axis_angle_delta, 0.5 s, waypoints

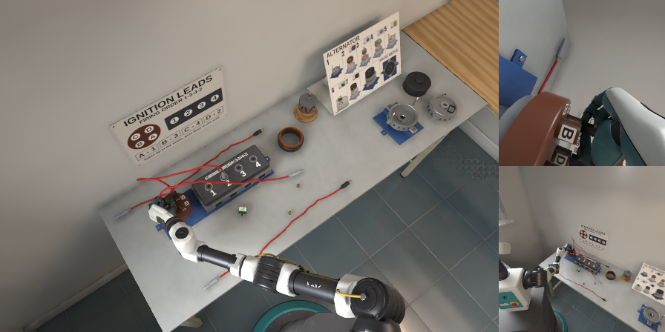R 696 -406 127, 22 -87 -43, 97 24 2, 2, tips 10 35 104, 18 59 109, 7 45 62, -10 43 56, -22 42 50. Base. Camera 272 -46 1374, 11 -41 -90, -97 -25 -1

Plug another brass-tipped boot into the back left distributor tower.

position: -0.1 -0.2 0.0; rotation: -0.99 0.10 -0.09 4.5; gripper: 0.0; thumb: 1.0 1.9 -1.0; index: 0.5 -2.1 -1.4; middle: 0.0 0.0 0.0; ring: 0.0 0.0 0.0; little: 0.1 -0.2 0.1
base: 0.0 0.0 0.0
